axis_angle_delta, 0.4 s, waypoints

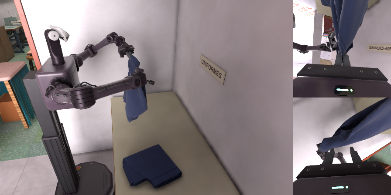R 518 -35 515, -1 95 -31, -33 -29 -90, 50. L 514 113 584, 30 -89 -35, 95 32 0, 3. Base. Camera 385 -1174 1033, 15 84 -52, 98 -19 -1

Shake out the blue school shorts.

right position: 0.0 0.0 0.0
left position: 0.0 0.0 0.1; rotation: -0.87 -0.17 0.46 0.1; gripper: 0.0
base: 0.0 0.0 0.0
